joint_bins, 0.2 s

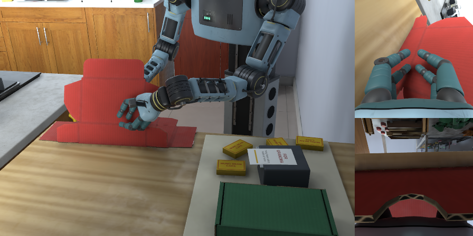R joints -9 24 -21 100 81 -13 -153, 509 -106 27, 79 56 -23, -58 82 2, 107, tips 16 -61 131, 19 63 131, -19 60 132, -19 -60 132. L joints 26 -5 -5 79 48 -79 88, 574 6 95, 28 -79 -55, -31 -62 72, 13, tips 18 14 131, 19 -14 131, -19 -14 132, -19 11 130. Torso joints 757. Base. Camera 1214 876 616, -63 -64 -44, -70 72 -3

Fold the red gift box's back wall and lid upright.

128 128 128 128 128 128 128 236 128 128 128 128 128 128 128 128 128 128 128 128 133 134 137 119 139 134 107 30 128 128 128 128 128 128 128 128 128 128 130 128 128 128 128 128
